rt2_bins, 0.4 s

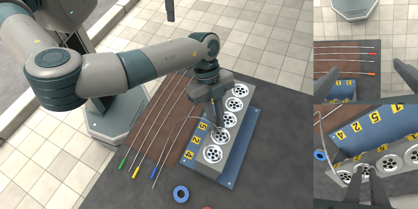R 763 -265 165, 35 -32 -88, 68 74 0, 16. L 521 60 334, 0 0 -100, 0 100 0, 128. Camera 759 -569 755, -30 45 -84, 91 38 -12

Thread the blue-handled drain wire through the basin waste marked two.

0 84 142 145 120 117 163 223 128 128 128 128 128 128 0
